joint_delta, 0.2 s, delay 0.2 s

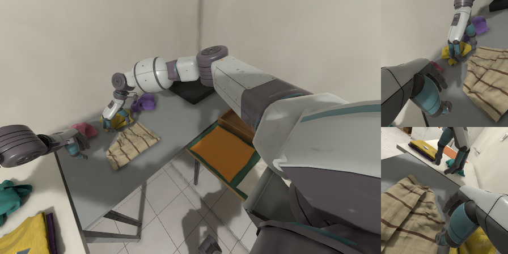R joints 109 36 -101 72 125 -55 -66, 817 -119 867, 0 0 -100, 4 100 0, 58, tips 22 19 153, 30 97 154, 6 97 154. L joints 124 41 -116 112 51 -49 69, 729 70 916, 1 0 -100, -94 35 -1, 36, tips 21 -30 153, 30 -86 154, 5 -86 154. Torso joints 454. Base. Head -45 48. Camera 184 -56 1410, 47 -47 -74, -71 -71 0

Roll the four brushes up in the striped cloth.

R491487488480507514480499t500500500i500500500m500501500 L503501501502502498499501t500500500i500500500m500500500 T498 B500500500
